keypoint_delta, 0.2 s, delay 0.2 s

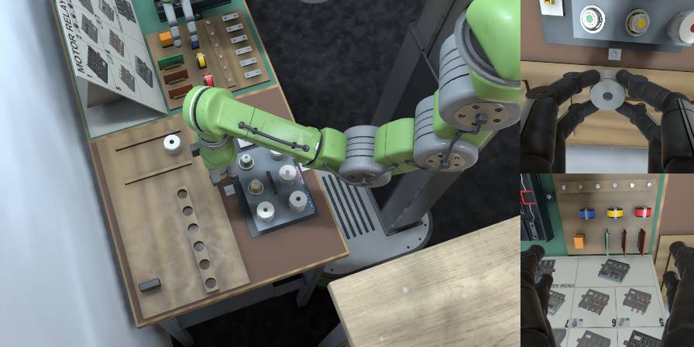R -177 1053 805, 0 100 0, 33 0 -94, 126, tips 18 -74 147, 18 74 147, -18 74 147, -18 -74 147. L -80 1134 472, 0 100 0, 37 0 -93, 15, tips 19 16 146, 18 -15 145, -18 -16 146, -18 17 145. Base. Camera 1261, 1 93 37, 100 -1 0

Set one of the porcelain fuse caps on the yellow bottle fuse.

R500500500500499500500499500 L539501493507500526495500475t499489496i500515494m500517493r500485494
